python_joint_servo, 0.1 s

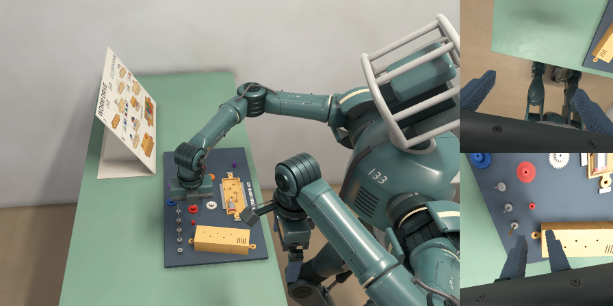R joints 89 24 -89 78 -91 90 -36, 532 -103 103, -1 0 -100, -100 -1 1, 27. L joints 131 51 -97 111 -57 103 -117, 359 208 326, 0 0 -100, 0 -100 0, 110. Torso joints 344. Base. Camera 544 720 1047, -10 -74 -66, -99 11 2
right.servo_j([1.548, 0.414, -1.562, 1.359, -1.582, 1.571, -0.636])
right.gripper.move(0.027)
left.servo_j([2.285, 0.889, -1.700, 1.943, -0.992, 1.802, -2.049])
left.gripper.move(0.110)
torso.move(0.344)
base.move(0.000, 0.000, 0.000)

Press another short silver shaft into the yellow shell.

right.servo_j([1.540, 0.278, -1.562, 1.142, -1.595, 1.559, -0.709])
left.servo_j([2.284, 0.889, -1.701, 1.944, -0.993, 1.800, -2.048])
torso.move(0.345)
